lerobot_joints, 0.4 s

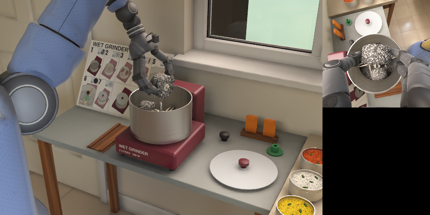R joints -15 140 -17 117 -70 29 6, 397 -722 273, -45 -24 -86, -33 94 -9, 73, tips 0 -48 176, 15 47 178, -15 47 178. Torso joints 596. Base. Camera -814 -158 867, 81 -38 -46, -43 -90 -2
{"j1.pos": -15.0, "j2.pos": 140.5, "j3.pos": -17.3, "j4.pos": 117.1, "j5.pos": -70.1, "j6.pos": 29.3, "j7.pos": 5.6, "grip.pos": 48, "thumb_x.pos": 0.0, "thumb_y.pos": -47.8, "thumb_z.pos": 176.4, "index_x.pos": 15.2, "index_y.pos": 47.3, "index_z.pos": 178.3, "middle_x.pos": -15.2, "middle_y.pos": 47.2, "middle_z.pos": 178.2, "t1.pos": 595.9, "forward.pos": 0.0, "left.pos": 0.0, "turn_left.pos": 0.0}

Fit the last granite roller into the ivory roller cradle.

{"j1.pos": -13.6, "j2.pos": 135.5, "j3.pos": -21.4, "j4.pos": 121.6, "j5.pos": -67.6, "j6.pos": 14.5, "j7.pos": -2.8, "grip.pos": 38, "thumb_x.pos": 0.0, "thumb_y.pos": -17.8, "thumb_z.pos": 169.4, "index_x.pos": 15.2, "index_y.pos": 22.8, "index_z.pos": 174.3, "middle_x.pos": -15.2, "middle_y.pos": 22.7, "middle_z.pos": 174.2, "t1.pos": 596.4, "forward.pos": -0.1, "left.pos": -0.1, "turn_left.pos": 0.0}
